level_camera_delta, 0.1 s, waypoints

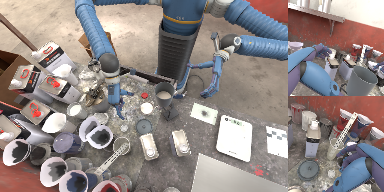R -132 640 263, 32 94 -9, -31 1 -95, 85, tips 15 -27 139, 15 111 142, 7 34 81, -9 31 71. L 186 548 347, -85 48 -21, -16 14 98, 116, tips 15 50 122, 23 -135 125, 6 -135 125, -11 -136 120. Camera 834, -7 89 44, 100 7 0

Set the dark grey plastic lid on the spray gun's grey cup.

R517540476499500499501i500500500m500500500r500500500 L477515497500493518500t500501499m500500500r500500500
